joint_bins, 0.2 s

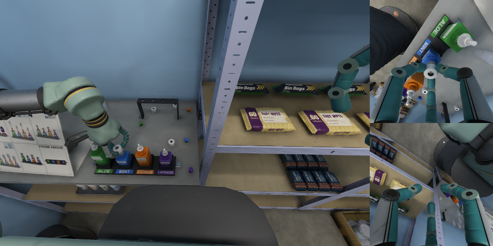R joints -29 130 89 124 -79 131 119, 228 -219 1315, 0 0 -100, -8 100 0, 45, tips 0 -31 147, 26 15 146, -26 15 146. L joints 97 59 -102 132 -123 100 112, 369 261 982, 0 0 -100, 34 94 0, 24, tips 0 18 146, 18 -10 146, -18 -10 146. Torso joints 411. Base. Camera 102 3 1443, 65 2 -76, 4 -100 0

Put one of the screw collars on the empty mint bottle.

128 128 128 128 128 128 128 81 128 128 128 128 128 128 128 128 128 128 128 128 128 128 128 128 15 128 129 128 128 128 128 127 128 128 128 128 128 128
